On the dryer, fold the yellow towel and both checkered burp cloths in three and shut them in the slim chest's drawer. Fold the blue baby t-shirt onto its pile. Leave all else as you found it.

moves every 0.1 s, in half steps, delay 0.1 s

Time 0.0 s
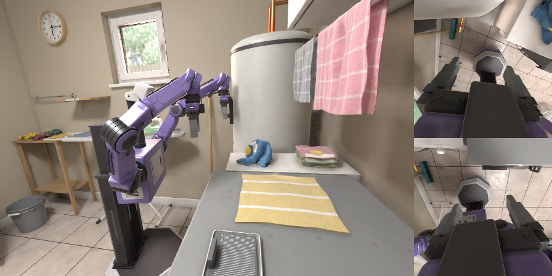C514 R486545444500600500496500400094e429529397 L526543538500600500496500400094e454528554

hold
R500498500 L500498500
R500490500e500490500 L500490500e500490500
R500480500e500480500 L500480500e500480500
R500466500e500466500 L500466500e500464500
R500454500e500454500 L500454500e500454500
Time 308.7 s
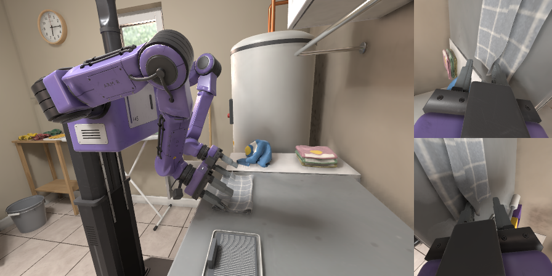C514 R512583380583553480551415487041e482483348 L524583431582553480448585513042e504476461

R511480497 L511480497
R509484496 L509484496
hold
hold
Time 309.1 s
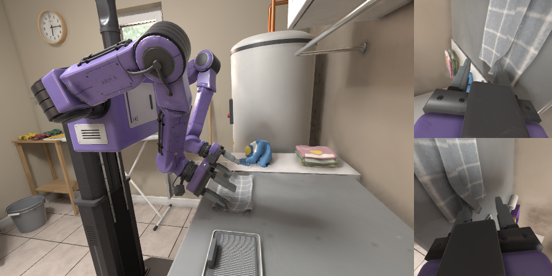C514 R514580380583553480551415487050e481480347 L526580430582553480448585513050e503473462

L502498501
hold
hold
R498500501502500507500 L498500501502500507503
R495502503504500516504 L493500502504500514505
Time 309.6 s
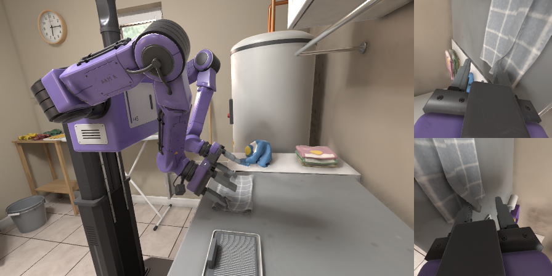C514 R514580380582553480552415487050e481480347 L526580431582554480448584513053e503472462

R491502504507500527500 L491502504505500524500
R488504505508500536500 L486504504509500534500
R486506506511500541503 L486504504509500540500
R486506506512500543505 L487504502512500545504
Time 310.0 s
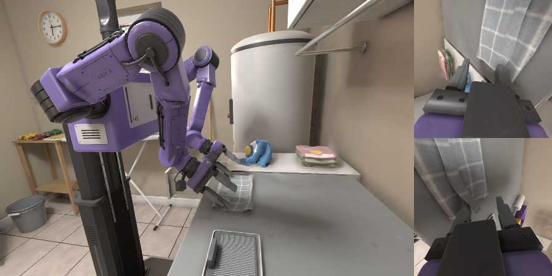C514 R512581380573566482564425485057e478474345 L524580431574565483436576516055e501467466

R486504506512500545500 L487504500511500547500
R486504504512500545500 L489504501511500547500
R488502505511500547500 L489504501511500547500
R488502505511500547500 L489504501511500547503
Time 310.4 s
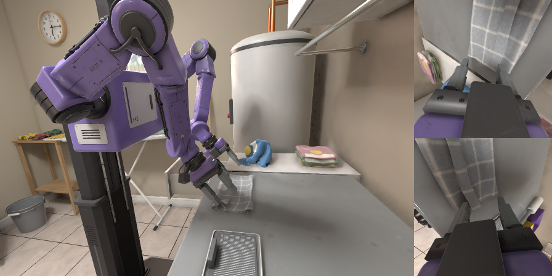C514 R510582381556582486579442481059e473467342 L523581432556582487421557520059e498459471

R488502505513500548500 L489504501511500547500
R488502505514500546503 L489504501511500547500
R491502504514500546500 L492504500509500546500
R491502504514500546500 L495502496508500544500
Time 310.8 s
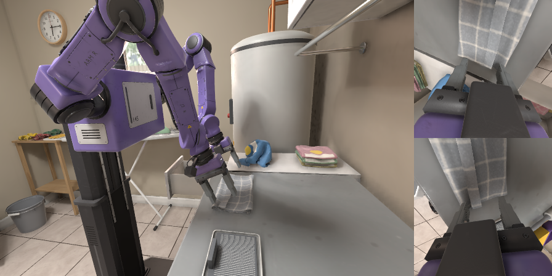C514 R508582381535593491591464478062e470462341 L521582433535594494409535522062e493453467

R492504506514500546500 L496502493508500544500
R492504506512500543500 L495502494508500544500
R494504507512500539500 L494504500509500542500
R494502507509498532500 L494504505506502535500
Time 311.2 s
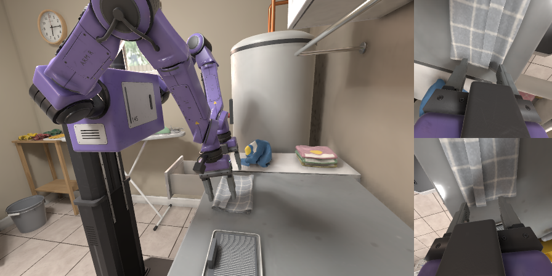C514 R507583382511599497596489476062e470464339 L521583432511599498403512523062e498457476

R495502503506500523500 L495502503503502524500
R494500500
hold
hold
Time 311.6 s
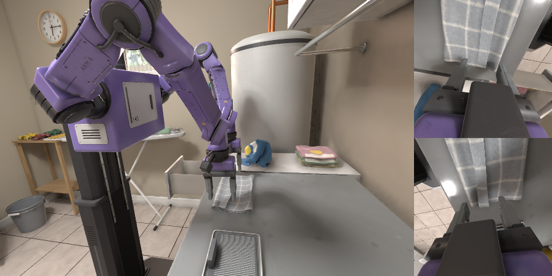C514 R507583382504600499597496476062e470467336 L520583432504600499403504524062e502462482

hold
hold
R499504502503502505497 L499504502503500505497
R499506504505504510491 L499506502505500512492
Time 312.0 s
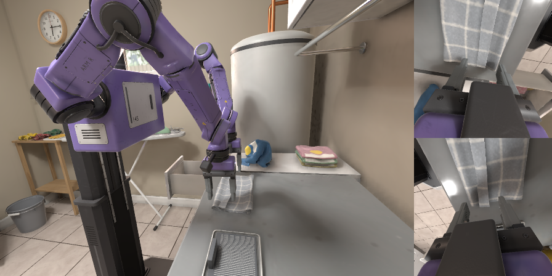C514 R507583382503600499597497476060e471467336 L520583432503600499403503524059e502462482

R498512506507508519500 L501512504507500521500
R500516508507510525495 L503516505506500529495
R500520506509512528500 L502520507506500531500
R498520506507512525497 L501522504506500529500
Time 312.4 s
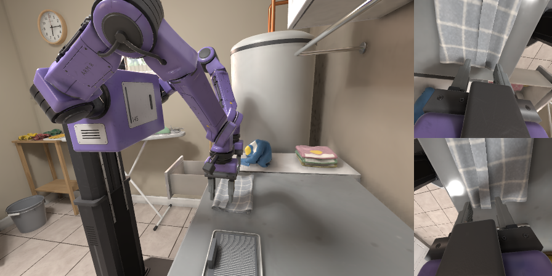C514 R506585383492600502596508472048e472472335 L520585432491600502403491524049e506468485

R499520502505508518500 L499522504505500520500
R498520499503504511500 L498522501505500512497
R500518500 L498520499502500507500
R500514500501500502500 L498516499
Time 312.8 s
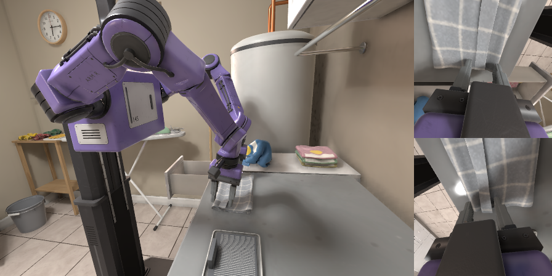C514 R506588383484599505594516469045e474476334 L520588433482598505404482523046e508474485

hold
hold
hold
hold
R496502499500500500491 L498502501500500500492
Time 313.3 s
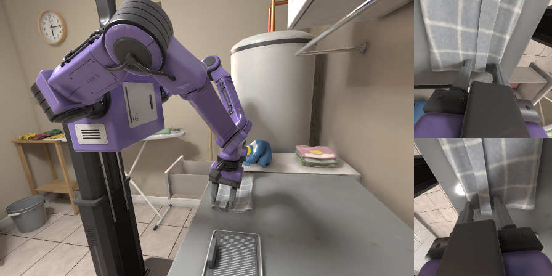C514 R506589383484599505594517469045e474477334 L520589433482598505405481523046e508475485

R494502500500500500484 L496502501500500500490
R492502500 L493502502500500500493
R491500502500500500492 L491502502500500500491
R491498502 L493500502
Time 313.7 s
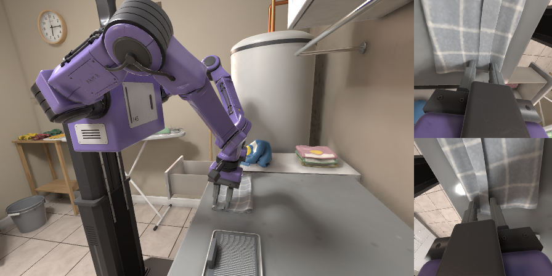C514 R505589383484599505594517469021e474477334 L519590433482598505405481523027e508475485

R493496502 L493498502
R496496501e496502493
hold
hold
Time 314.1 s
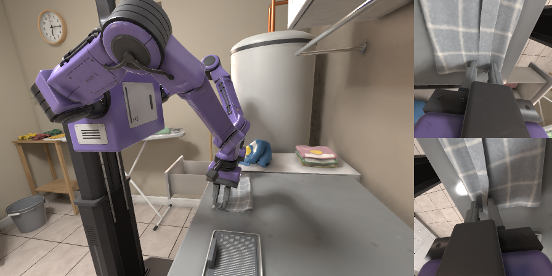C514 R505589383484599506593517469021e474477334 L519589433482598505405481523027e508474485

hold
hold
R498498499500500500494 L500500500496500491497
R498498499499500498487 L498502499495500482494
